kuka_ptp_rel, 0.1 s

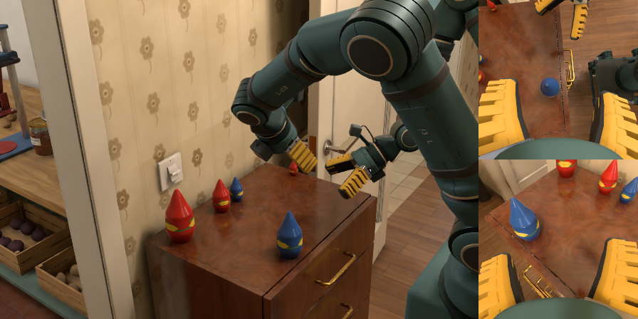R joints 8 33 1 142 138 41 -21, 471 -82 144, 61 59 -53, 73 -68 7, 76. L joints 8 17 10 115 19 50 65, 475 103 288, -1 -61 -79, -97 20 -15, 69. Torso joints 167. Camera -91 970 800, 56 -69 -45, -79 -61 -4

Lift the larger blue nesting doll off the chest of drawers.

R: PTP_REL {A1 -1.10, A2 3.71, A3 0.60, A4 -1.17, A5 1.49, A6 2.11, A7 -0.65}
R: GRIP(75.0)
L: PTP_REL {A1 -1.46, A2 2.06, A3 0.39, A4 -2.22, A5 -1.85, A6 1.78, A7 0.06}
L: GRIP(68.0)
